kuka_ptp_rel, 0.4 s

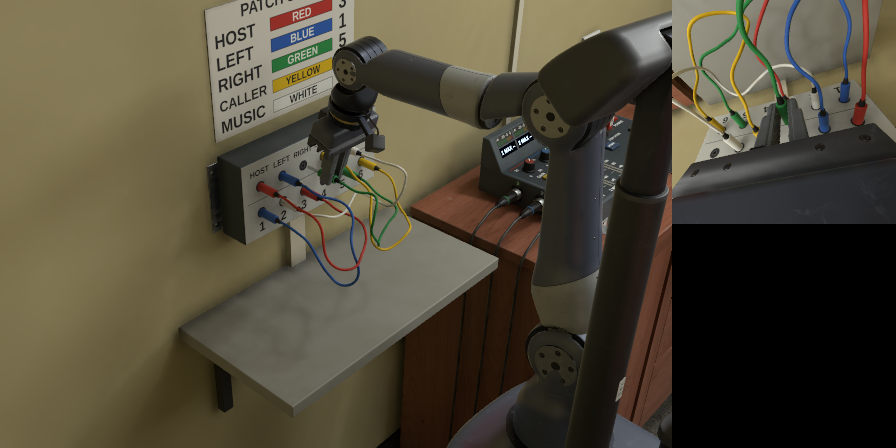R joints -7 15 75 -1 73 3, 525 51 250, 29 1 -96, -6 100 -1, 13. Torso joints 402. Camera -412 912 953, 62 -58 -53, -68 -73 0

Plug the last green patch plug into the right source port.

PTP_REL {A1 0.02, A2 0.12, A3 -0.01, A4 0.00, A5 -0.11, A6 -0.01}
GRIP(0.0)
